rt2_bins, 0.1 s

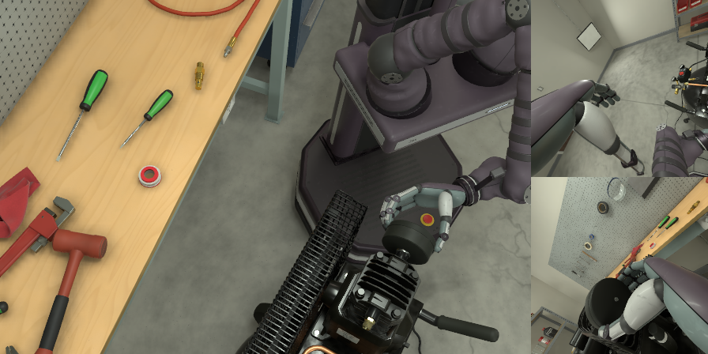R 473 -378 191, 60 -80 0, -80 -60 0, 92, tips 16 -9 140, 21 98 141, 4 98 140, -12 92 136, -27 96 121. L 481 -95 470, 0 0 -100, -100 0 0, 114, tips 15 24 137, 21 -109 141, 4 -109 141, -13 -110 136, -28 -111 118. Camera 786 -885 1345, -42 22 -88, 41 91 3

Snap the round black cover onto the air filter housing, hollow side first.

0 128 127 128 128 128 128 73 127 114 126 130 137 127 128 133 129 127 129 128 128 128 128 128 128 128 128 128 128 0 128 128 128 128 128 128 128 128 128 128 128 128 128 128 128
